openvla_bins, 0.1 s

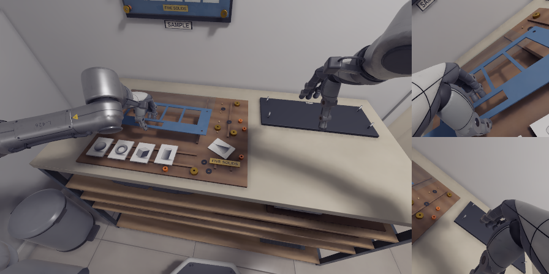R 271 -72 453, 0 67 74, 11 -74 66, 104, tips 9 -10 133, 25 112 135, 7 113 135, -11 113 131. L -202 -55 631, 1 67 74, -17 74 -66, 38, tips 14 -24 134, 25 -78 135, 7 -78 135, -11 -46 60. Base. Camera 515, 0 -67 -75

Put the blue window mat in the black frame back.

127 128 128 128 128 128 255 128 128 128 128 128 128 128 128 128 128 128 128 127 128 128 128 128 128 58 128 128 128 128 128 128 128 128 128 128 128 128 128 121 128
